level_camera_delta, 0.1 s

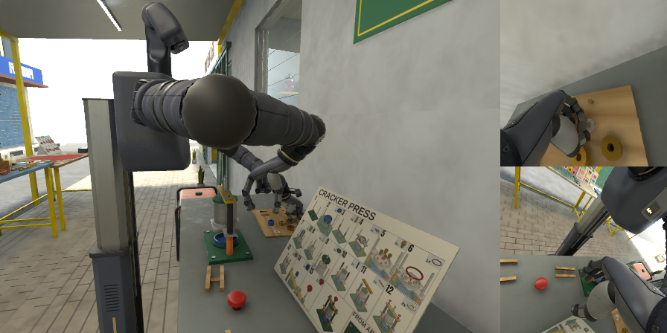R 35 214 625, 0 100 0, -90 0 43, 50, tips 15 14 125, 24 79 125, 6 79 126, -10 40 66, -21 39 59. L 205 443 1092, 0 100 0, -78 0 -63, 0, tips 17 -40 106, 20 -50 107, 7 -44 64, -10 -42 57, -22 -41 52. Base. Camera 466, 0 17 98, 100 -1 0

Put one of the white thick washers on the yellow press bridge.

R500500500500500500501t500500500i500500500m500500500r500500500l500500500 L500500500500500500503t500511501i498487501m500500505r500501504l501502503 B500500500
